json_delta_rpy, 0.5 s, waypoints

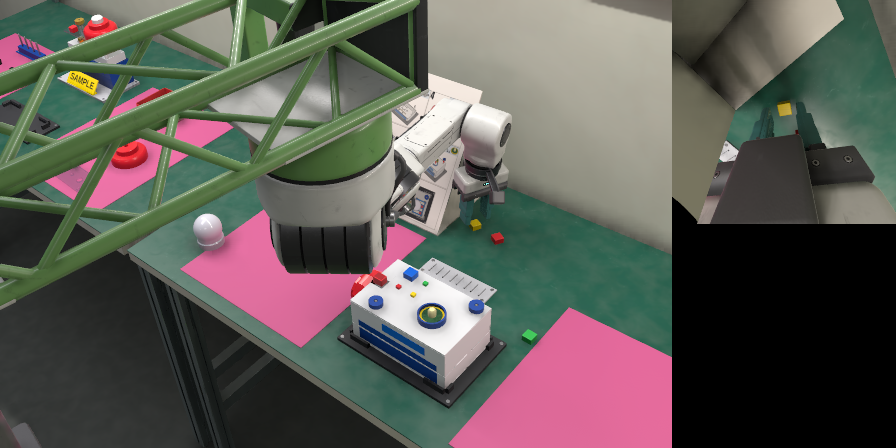R 892 317 36, 4 13 -99, 96 -29 0, 34. Base. Camera -32 -544 1068, 43 64 -64, 78 -61 -8

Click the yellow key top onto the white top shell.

{"arm": {"position": {"x": -0.2, "y": -0.7, "z": -21.7}, "rotation": {"roll": 0.1, "pitch": 0.0, "yaw": 0.4}}, "base": {"forward": 0.1, "left": -0.2, "turn_left": 0.0}}
